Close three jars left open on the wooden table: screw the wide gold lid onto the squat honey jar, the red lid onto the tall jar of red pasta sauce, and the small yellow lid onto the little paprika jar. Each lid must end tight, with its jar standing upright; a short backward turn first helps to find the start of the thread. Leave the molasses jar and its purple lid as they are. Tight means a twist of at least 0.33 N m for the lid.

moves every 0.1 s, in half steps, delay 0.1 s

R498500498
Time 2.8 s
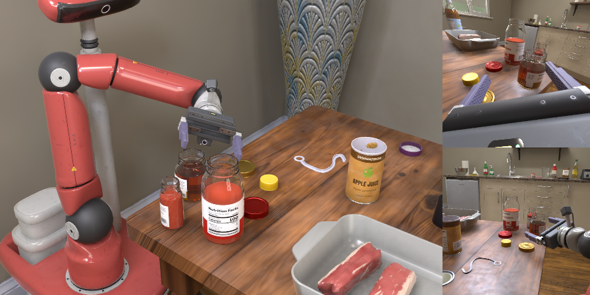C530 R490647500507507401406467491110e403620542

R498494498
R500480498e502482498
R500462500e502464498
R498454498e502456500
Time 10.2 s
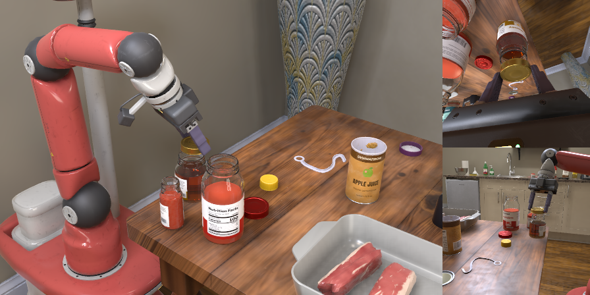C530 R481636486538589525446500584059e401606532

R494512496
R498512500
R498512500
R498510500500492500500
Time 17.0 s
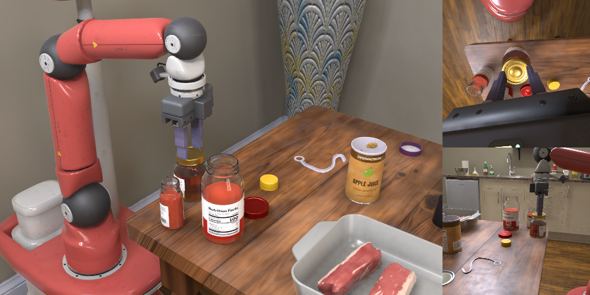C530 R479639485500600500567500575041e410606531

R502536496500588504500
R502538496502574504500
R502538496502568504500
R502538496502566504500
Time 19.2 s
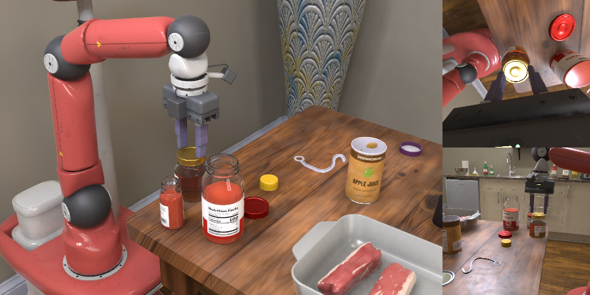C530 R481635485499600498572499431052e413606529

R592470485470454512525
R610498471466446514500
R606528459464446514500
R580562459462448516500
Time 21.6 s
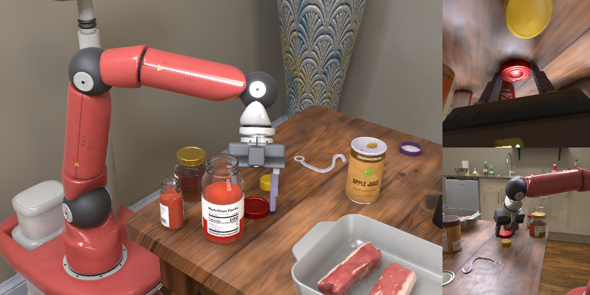C530 R511663469496587451600500493059e428608516

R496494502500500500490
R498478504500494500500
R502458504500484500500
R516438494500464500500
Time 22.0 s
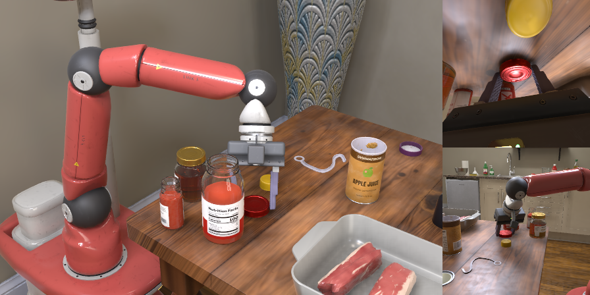C530 R511659469498587451600500496060e426607517

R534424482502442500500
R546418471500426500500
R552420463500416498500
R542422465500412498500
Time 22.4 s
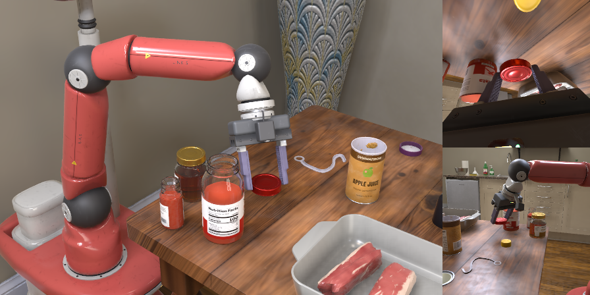C530 R519643465520588456591500541061e426607515

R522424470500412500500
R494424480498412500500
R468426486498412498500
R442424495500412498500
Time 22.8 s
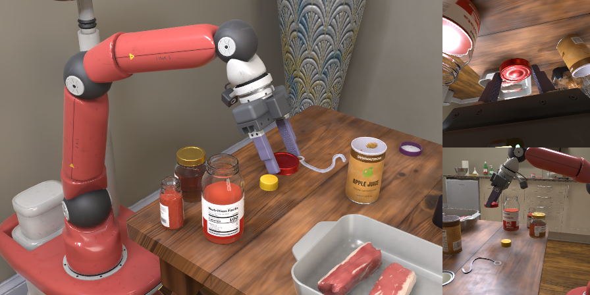C530 R522627459543588478547500588061e425608510

R426430499500412500460
R428460497500416500490
R438490491500422500490
R458512487500440502490
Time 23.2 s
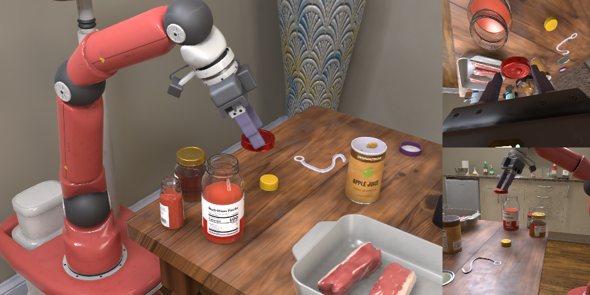C530 R508615458549587507485500599059e423610501

R476522486500462502500e496510462
R488516494500482502500e496506478
R494506498500494500500
hold
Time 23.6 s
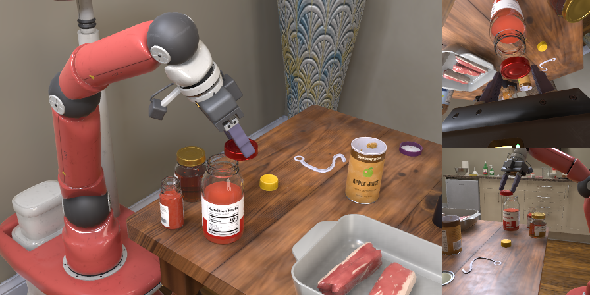C530 R503618456545587519461500592059e423611497

R498500500
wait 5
R498498502
hold
hold
hold
R482500494
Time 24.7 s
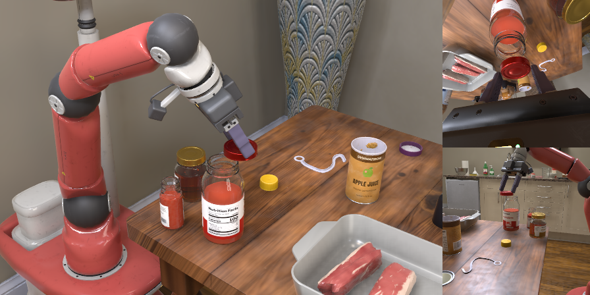C530 R503618456545587519461500592059e422611497

R466498488500500498500
R460496484
R464498486500500498500
R478506492
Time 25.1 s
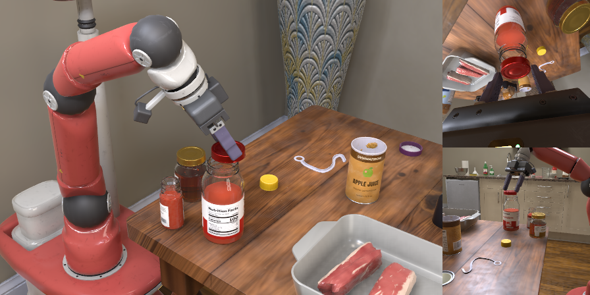C530 R496618453546587519461500592059e419610499

R492510498
R498512500
R498510500
R498508500500492500500
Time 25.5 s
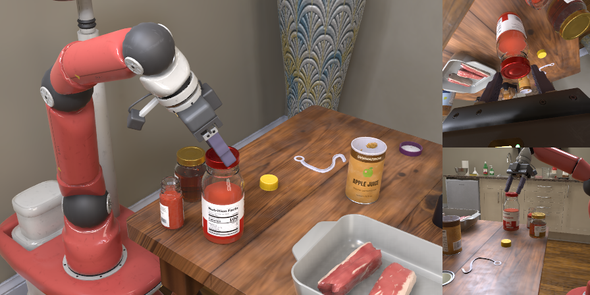C530 R495621453546587519461500592059e418609501

R498508500500480500500
R500508500502470500500
R498506502502466500500
R498502502500466500500
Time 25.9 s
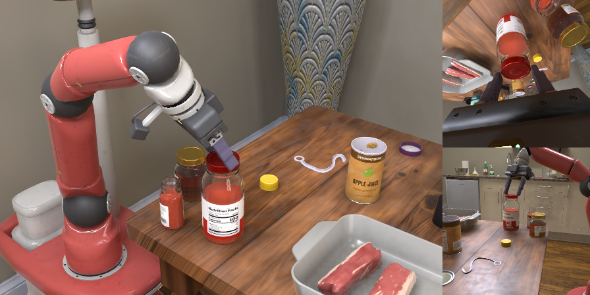C530 R495623453541587528444499583059e420612494

R498502502500470498500
R498502500500482498500
hold
R500502500498498500500
